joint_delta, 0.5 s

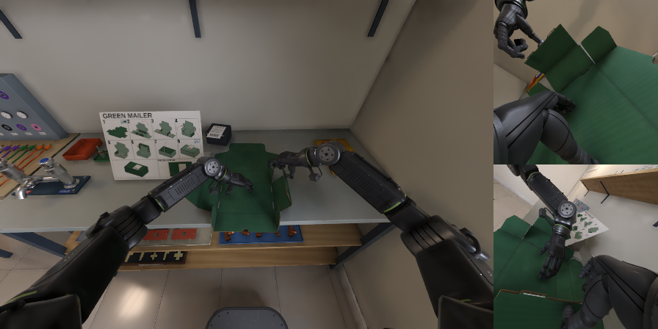R joints 46 43 -47 96 82 -56 -28, 552 -124 130, 12 21 -97, 46 85 24, 33, tips 12 8 92, 13 70 93, 5 36 63, -8 34 55, -18 33 50. L joints 49 23 -59 74 78 -60 -47, 544 28 13, 2 -4 -100, -17 99 -4, 81, tips 13 12 102, 18 -89 104, 3 -90 106, -10 -90 102, -23 -87 86. Torso joints 781. Base. Head 0 45. Camera 131 -2 594, 71 0 -71, 0 -100 0

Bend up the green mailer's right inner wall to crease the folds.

R529427465498421500583499t500500500i500500500m500500500r500500500l500500500 L494495497482502504487493t500492501i500500500m501512502r500500500l500499500 T499 B500500500
